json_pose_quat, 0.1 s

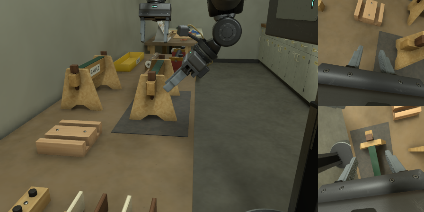R 561 -137 290, 9 35 -93, 98 -22 1, 69. L 538 95 188, 69 -17 -71, -23 -97 0, 40. Camera 642 810 395, -10 -93 -35, -99 10 0
{"right": {"position": [0.561, -0.137, 0.290], "rotation": [0.110, -0.767, -0.615, -0.147], "gripper": 0.069}, "left": {"position": [0.538, 0.095, 0.188], "rotation": [0.045, 0.918, -0.108, 0.379], "gripper": 0.040}}

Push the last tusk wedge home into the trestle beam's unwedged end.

{"done": true}
